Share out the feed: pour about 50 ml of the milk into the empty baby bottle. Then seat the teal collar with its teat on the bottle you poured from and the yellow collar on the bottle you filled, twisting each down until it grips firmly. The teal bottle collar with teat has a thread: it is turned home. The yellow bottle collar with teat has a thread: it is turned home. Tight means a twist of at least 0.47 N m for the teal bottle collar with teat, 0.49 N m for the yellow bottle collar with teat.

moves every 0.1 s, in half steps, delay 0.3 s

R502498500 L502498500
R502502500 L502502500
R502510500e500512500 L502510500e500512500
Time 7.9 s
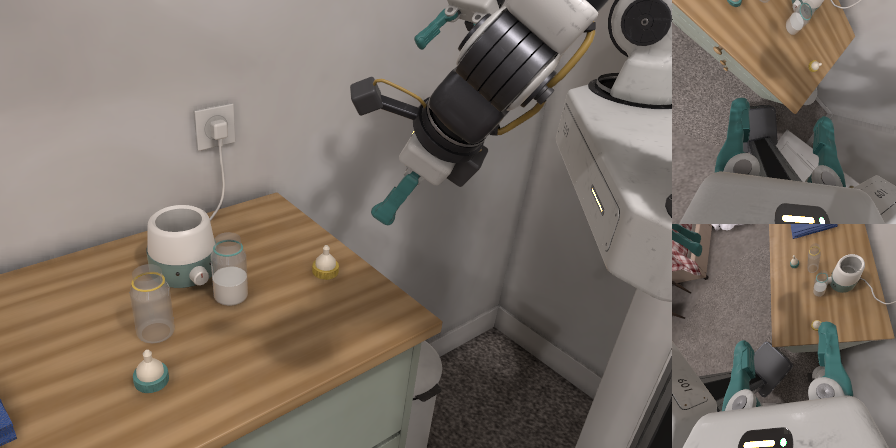C531 R540561473446567450431498572072e606473456 L518577394468584544543471586072e585473367

R502522498e502526498 L502524498e502526500
R502534498e502540498 L502536498e502540500
R502546500e498544502 L502546500e496544501
R502554500e493546507 L502554500e488546502
R500554500e493544507 L502554500e488546500
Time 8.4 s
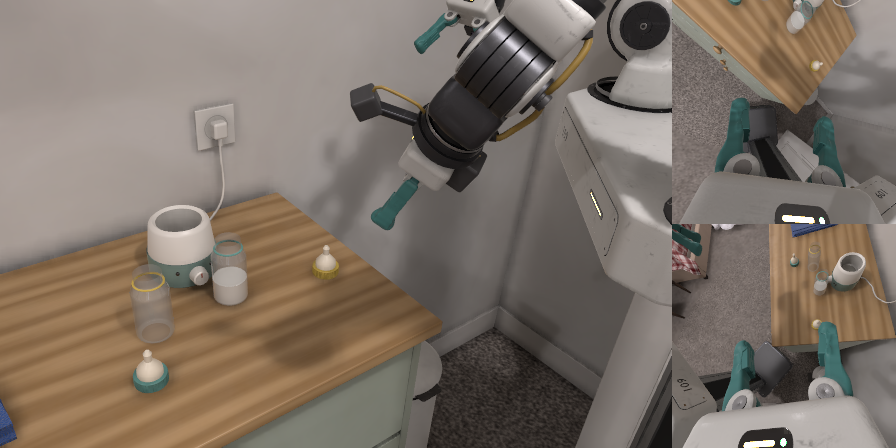C531 R540564473446567450431498572072e606475457 L518580394468584544543471586072e584476367

R500546500e496544503 L500546500e496544499
R502542500e500544500 L500542498e500544500
R504540497e504544497 L502540498e504544501
R502540498e502544498 L504540499e502544500
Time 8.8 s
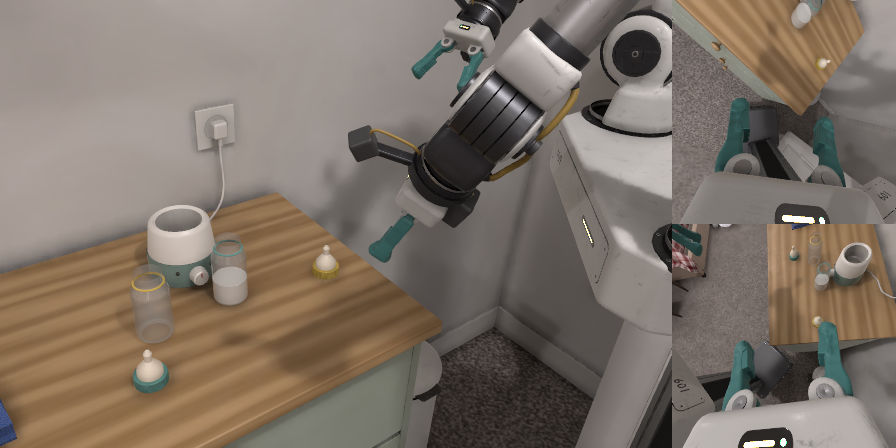C531 R539575473446567450431498572072e605486458 L518591394468584544543471586072e582487367

R502542500e500544500 L502542500e500544500
R502544500e498544502 L502544498e498544500
R502542500e502544500 L502542500e502544500
R500542498e500544500 L502542500e500544500
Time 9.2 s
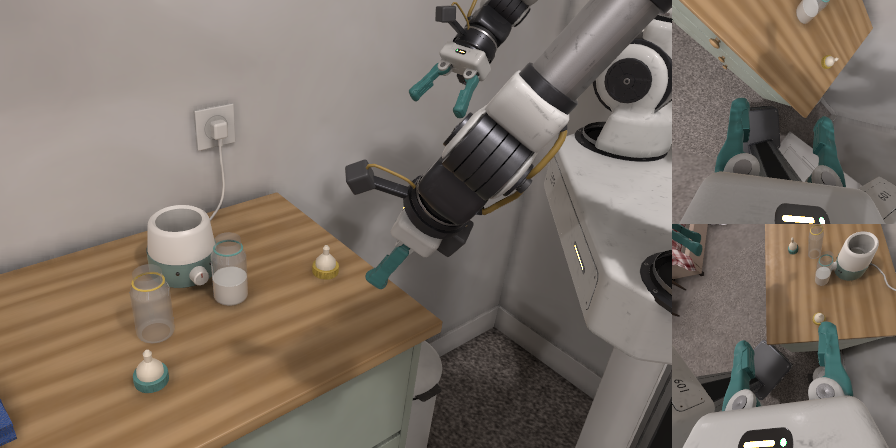C531 R540583473446567450431498572072e605493457 L518599394468584544543471586072e583494367

R502542498e500544498 L502542500e500544500
R502540500e502544498 L502540500e502544500
R502540500e502544500 L500540498e502544500
R502544500e500544500 L502544498e498544500
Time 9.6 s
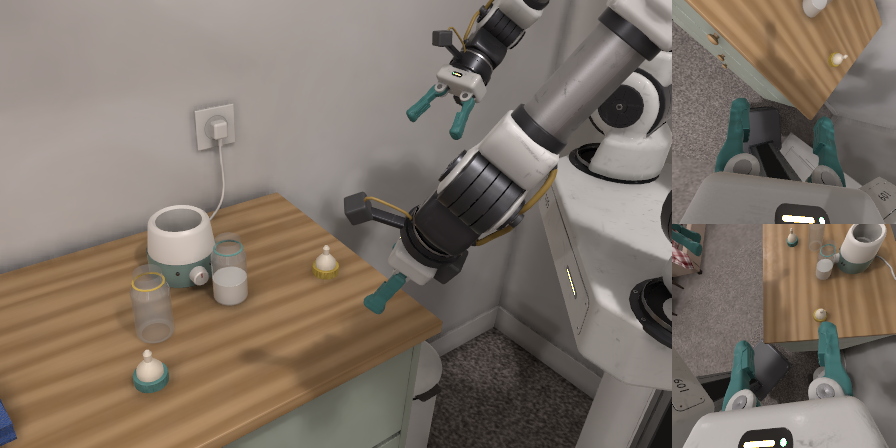C531 R539592473446567450431498572072e605502458 L518608394468584544543471586072e583503367

R502542498e500544500 L502544500e500544500
R502536498e505544495 L502536500e508542499
R502524500e509540491 L502524500e514538500
R502512500e505524493 L502512498e510522501
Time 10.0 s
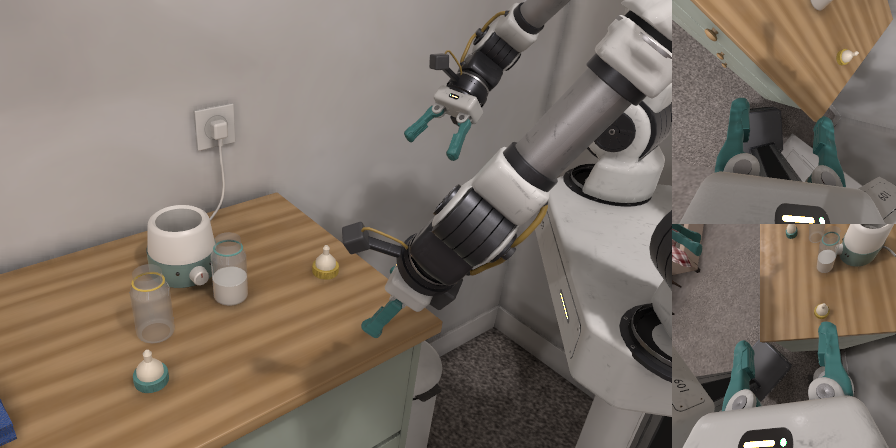C531 R540601473446567450431498572072e605511458 L518617394468584544543471586072e583512367

hold
hold
L500500500
hold
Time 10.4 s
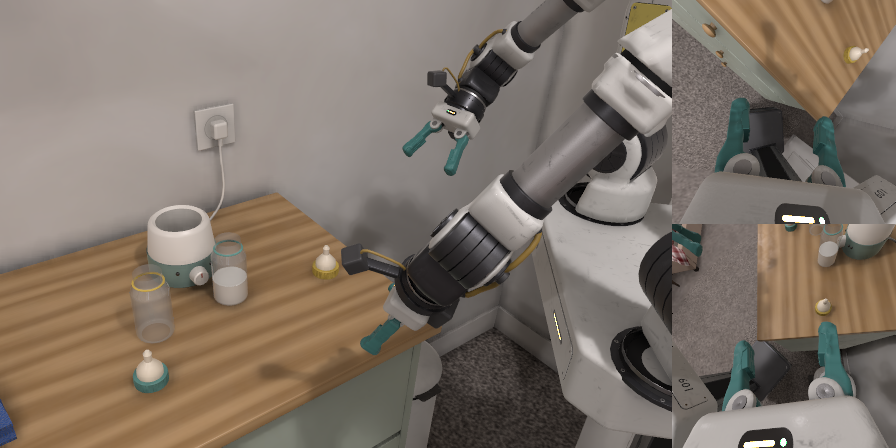C531 R540607473446567450431498572072e607519456 L518623394468584544543471586072e585519367

hold
R497500496492506497500 L470500504493502509500
R493500493481514493500 L437500509486504518500
R486500490468522488500 L405500516481506525500
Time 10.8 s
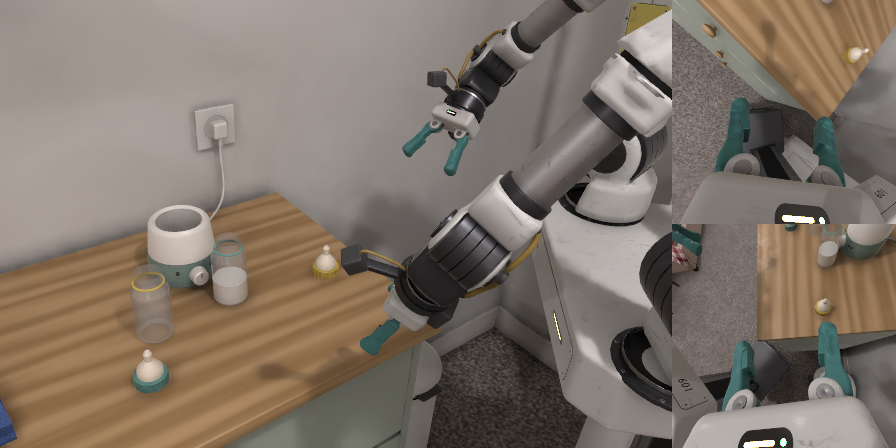C531 R540607473446567450431498572072e606518456 L518623394468584544543471586072e584519367

R482502486458528486500 L390500522480506529500
R478502485447536481500 L385498529480504529500
R475502483440540478500 L388496533480500529500
R475500481436540475500 L390492534484498527500
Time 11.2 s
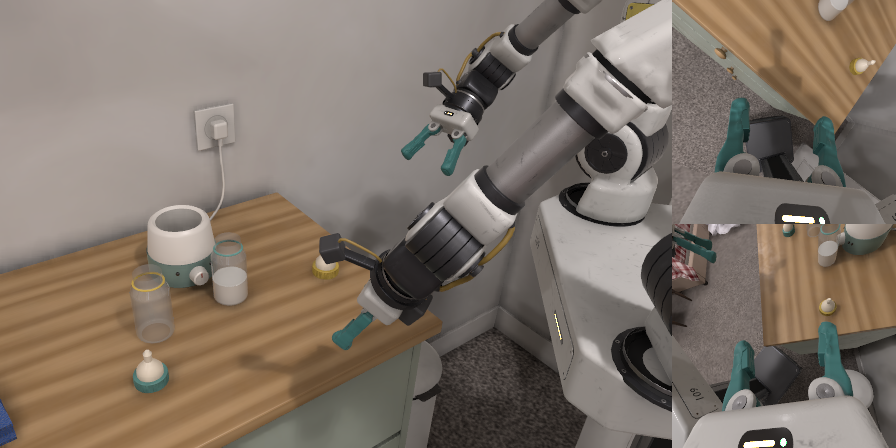C531 R538607472444562446440514578072e603519460 L504623396459583537548485586072e574521369

R477500479431540474500 L388490535485494524500e432534508
R477500481429538474500 L386484533488486518500e427542486
R477500481429534474500 L387480527491480509500e425550472
R475498481429532472500 L391476504497472494500
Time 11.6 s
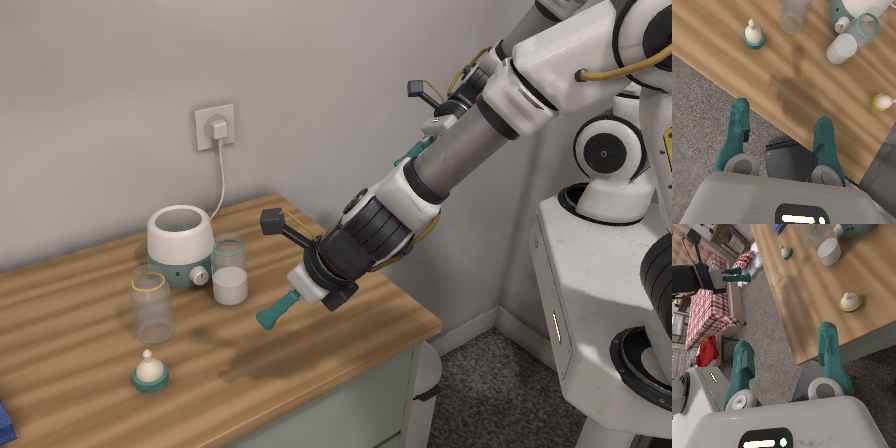C531 R533608469437549439463550578072e598520465 L484624402446579528550503587072e563526371

R475498483429530472500 L401482484503468481500
R477500483429528472500 L424504467510470474500
R477500483427526472500 L446530463512476474500
R479500483427522472500 L464564477510488482500
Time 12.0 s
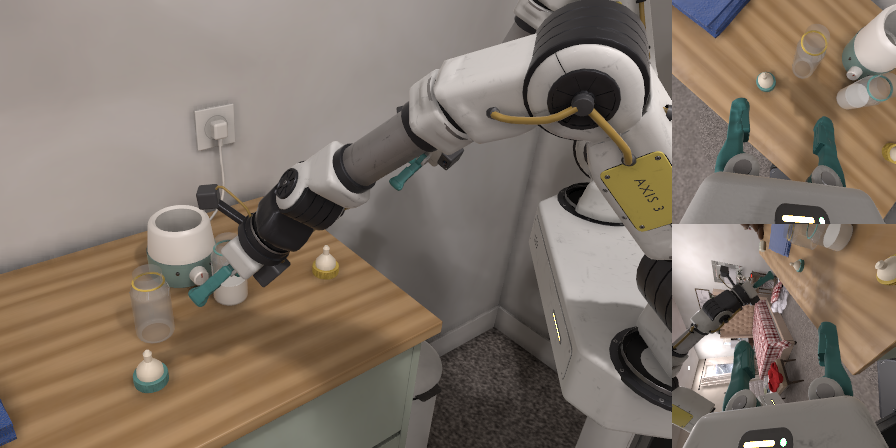C531 R526608465429529436498590543072e589523472 L458621407440579514536511593072e545540365

R480500485425522472500 L473586492
R478500487425520472500 L482578503
R478500487423518473500 L490552501
R480500487424516475500 L496524503
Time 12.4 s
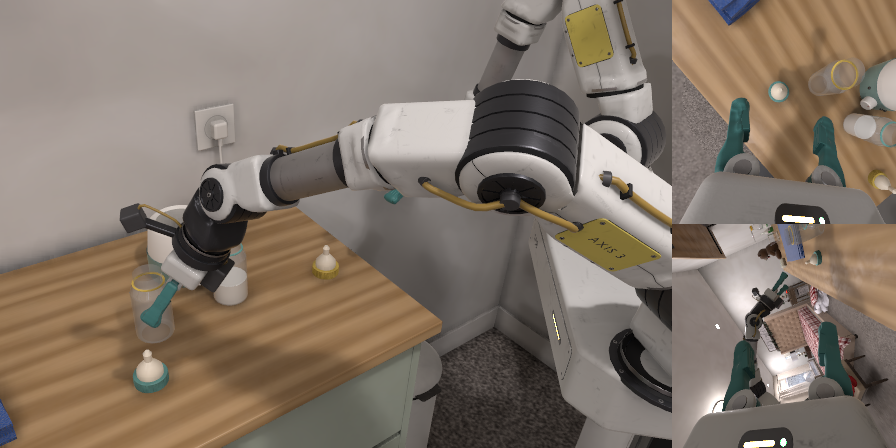C531 R521608462422511439521597491072e581528478 L447630402452587512524500597072e534554361

R480500487424516475500
R480500487424514475500 L502498500
R480502485422514475500
R478502487422512477500
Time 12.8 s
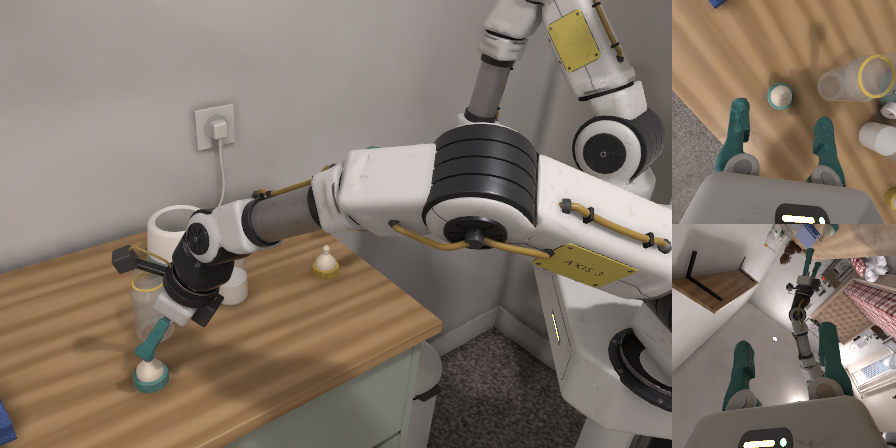C531 R517608459416497446532577445072e576532482 L445639402452587512524500597072e532559362

R478502487422512477500
R480502489420512479500
R482502488420510481500e484536531
R480502489421510483500e487538532
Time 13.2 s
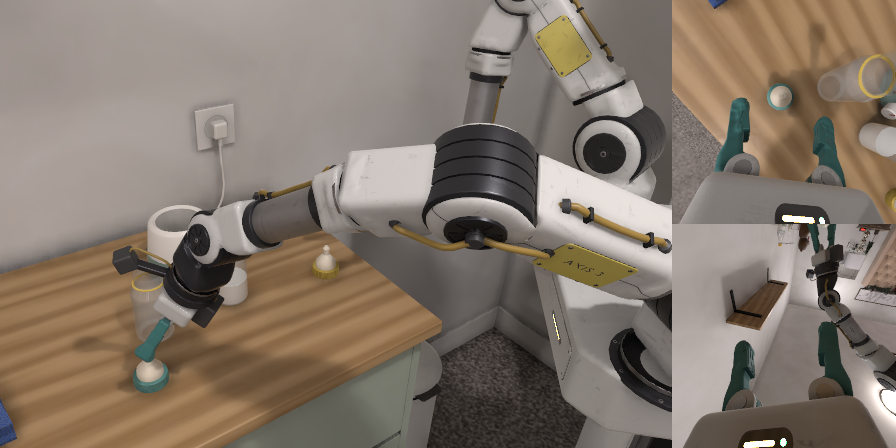C531 R511609456409485461535523409072e570540487 L445639402452587512524500597072e532559362

R480502489421510483500e488538530
R480502487421510483500e490538528
R480504487421510485500
R480504489419512486500
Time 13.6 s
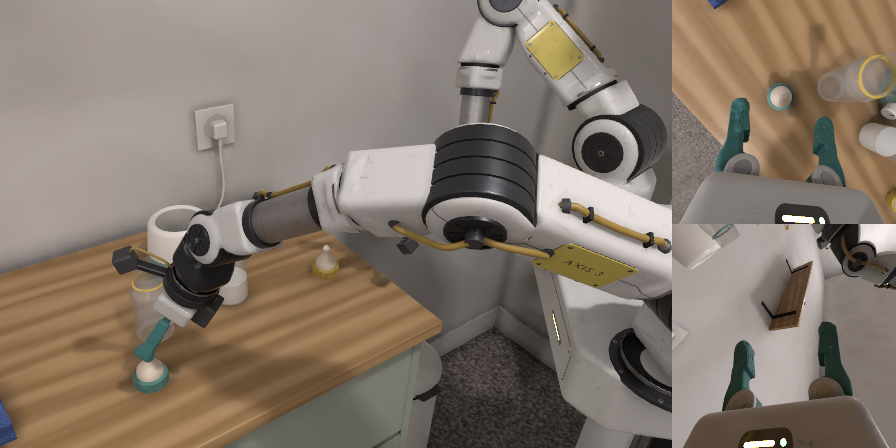C531 R507610455405481476528472408072e568545492 L445639402452587512524500597072e532559362

R482504488419512488500
R482504488420512489500
R482506488420514489500
R480506489420516489500
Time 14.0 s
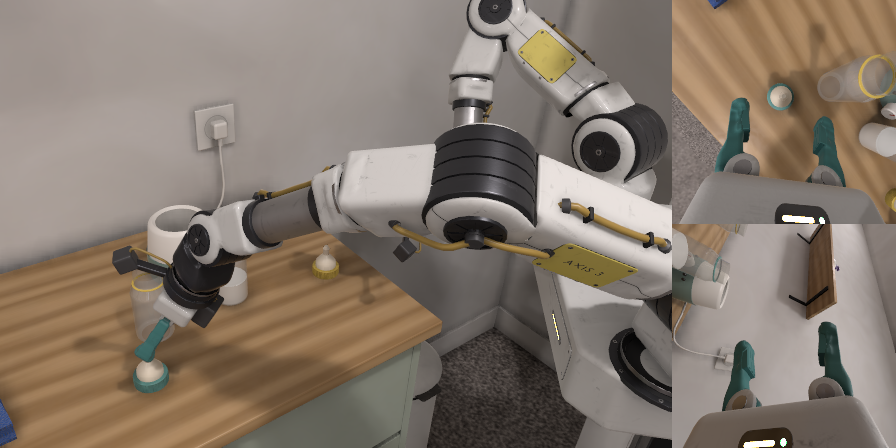C531 R502611452401484497515419443072e565557499 L445639402452587512524500597072e532559362

R482506486420516491500
R482504488422518493500
R482506488422520493500
R482506486422522495500
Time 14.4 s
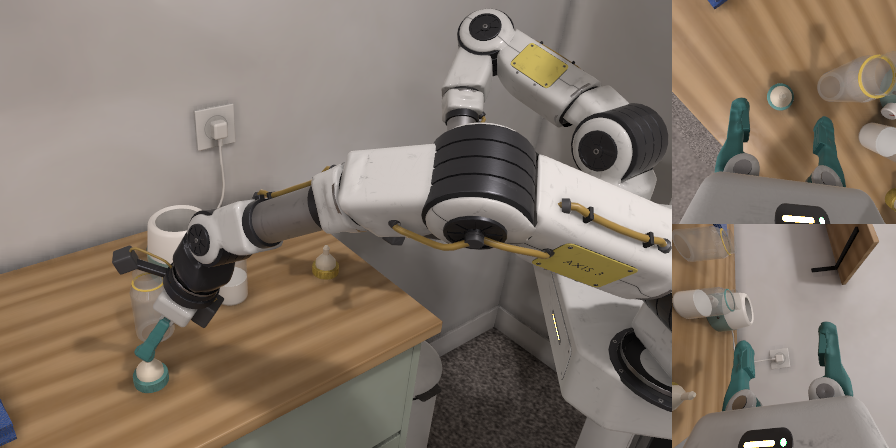C531 R497612450401495514505400496072e564570504 L445639402452587512524500597072e532559362

R482508486422524495500
R482506486422526493500
R482506486422528493500e489586479
R484506486426532495500
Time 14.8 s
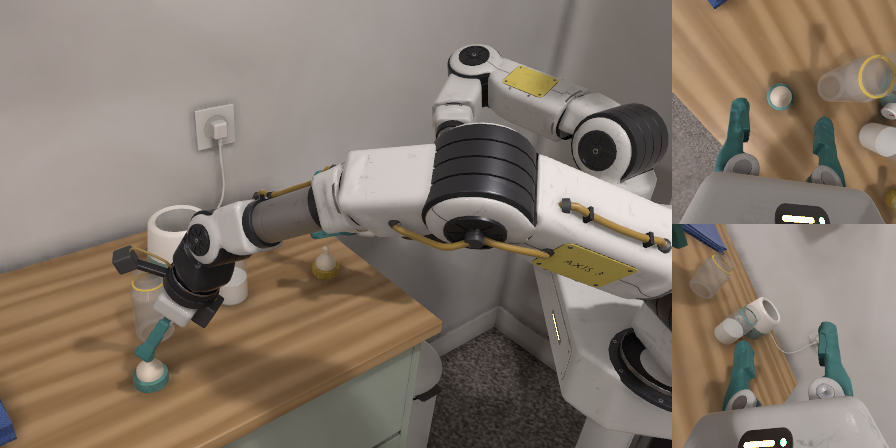C531 R494613448404509526503410543072e562582506 L445639402452587512524500597072e532559362

R484508484426534495500
R484510484428536494500
R482514486431536496500
R476536491444528504500
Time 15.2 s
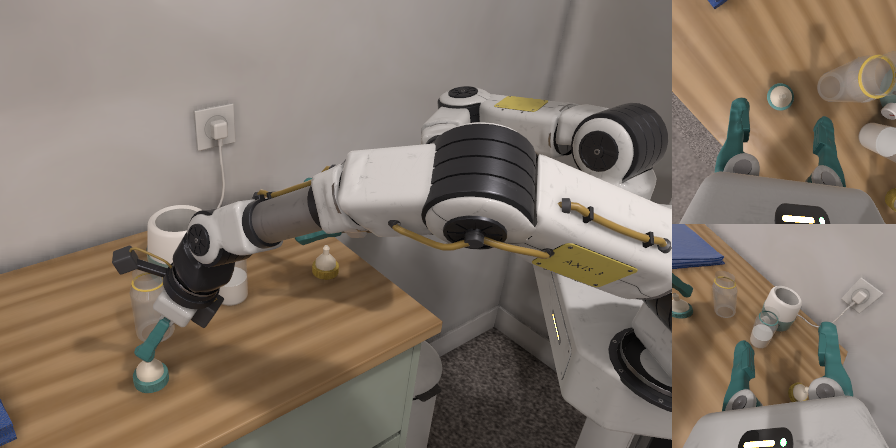C531 R489615445411530535514445583072e560598502 L445639402452587512524500597072e532558362

R471562498461520512500
R469582507483512519500
R469586511498506525500
R477570509505500521500
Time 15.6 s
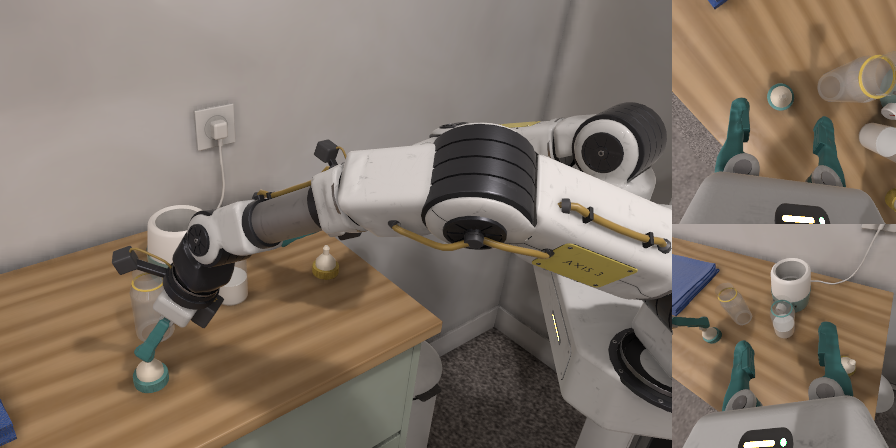C531 R484621442421550535536492593072e558613493 L445639402452587512524500597072e532558362

R487550506506498515500
R496524503
R500508502503498504500
R502498500
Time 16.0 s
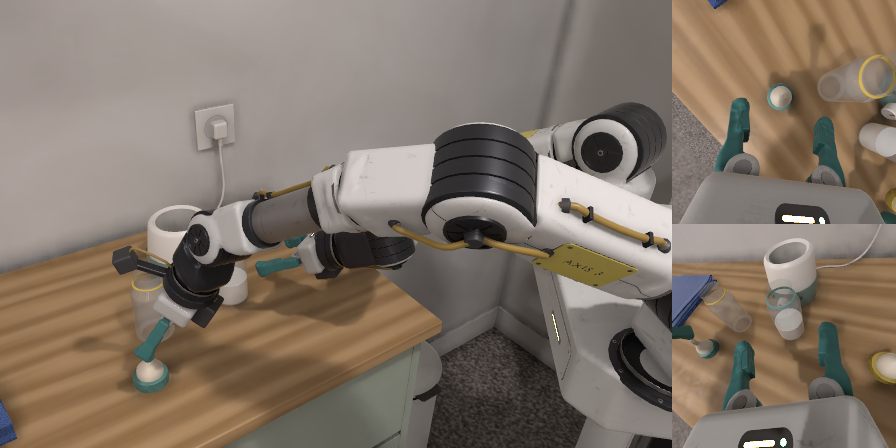C531 R478637444416540538541500591072e561619493 L445639402452587512524500597072e532558362

hold
hold
hold
hold
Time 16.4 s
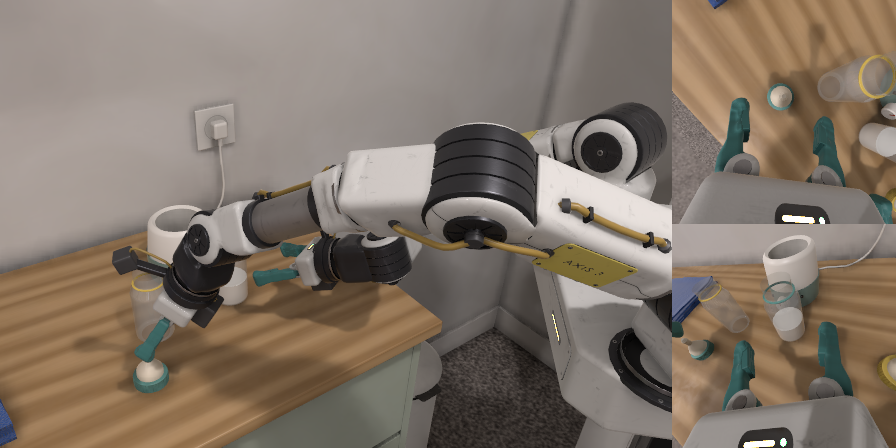C531 R477639444415537537540500591072e561619493 L445639402452587512524500597072e532558362

hold
R504496499 L504496499
hold
L504496499
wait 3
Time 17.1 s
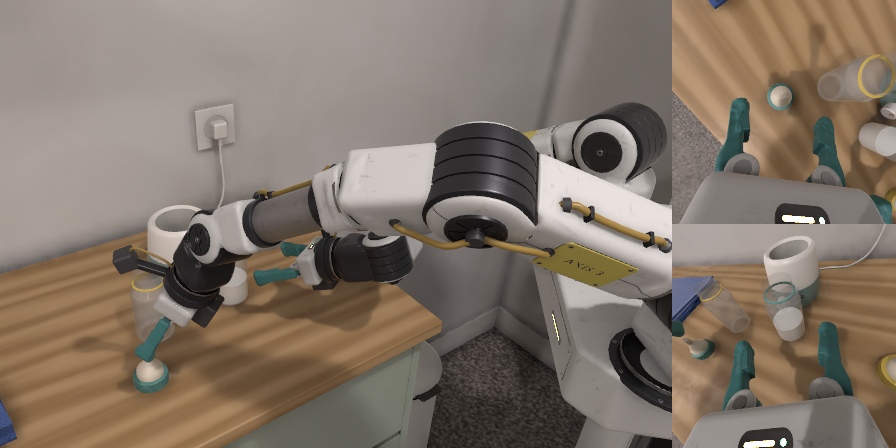C531 R478639444415537537540500592072e561619493 L445639402452587512524500597072e532558362

R481516509503500508500 L490520503
R460532520506500515500 L479544507
R443546526509500521500 L467566511
R436546530509500523500 L465570511
R437538527509500519500 L477564507
R445526526506498515500e477486479 L490552503500498502500
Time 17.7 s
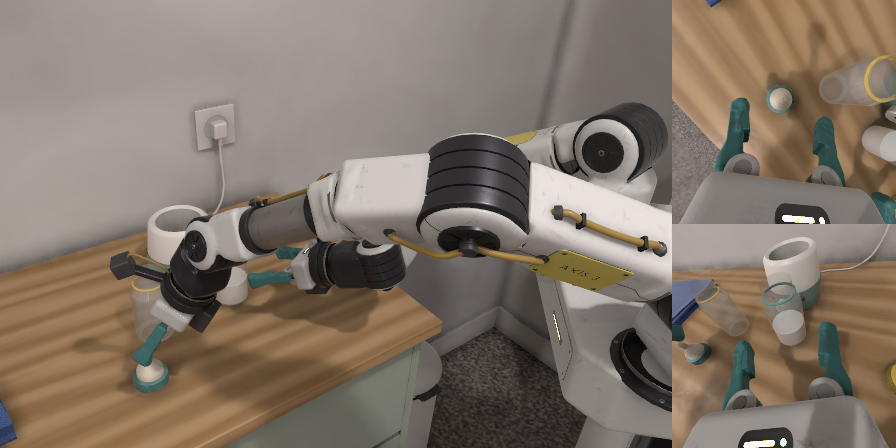C531 R472643447413531539541500591072e561620492 L442645403452587512524500597072e529567365

R458514520503498510500e477482483 L500540502
R468506517501500506500 L502530500
R483502509500500502500 L504516499
hold
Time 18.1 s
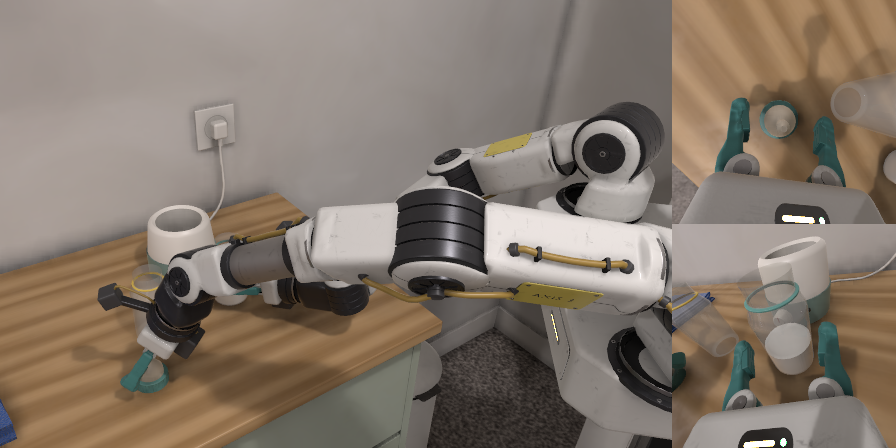C531 R459651453410517540541500591072e557618487 L437658404452587512523500597072e526578368

R502498500
L502498500
hold
hold
